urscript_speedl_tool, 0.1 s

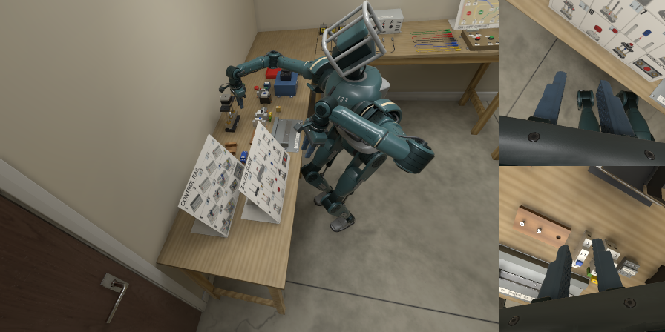R -194 887 1205, 0 100 1, -45 -1 89, 24. L 107 752 670, -30 95 -5, -17 0 99, 35. Base. Camera 1912, -12 76 63, 99 16 0

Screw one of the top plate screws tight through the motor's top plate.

speedl(in_tool([0.011, -0.132, 0.148, -0.02, 0.00, -0.74]), a=5) # right
rq_move(198) # right
speedl(in_tool([0.000, 0.000, 0.000, 0.00, 0.00, 0.00]), a=5) # left
rq_move(174) # left
set_base([0.000, 0.000, 0.00])
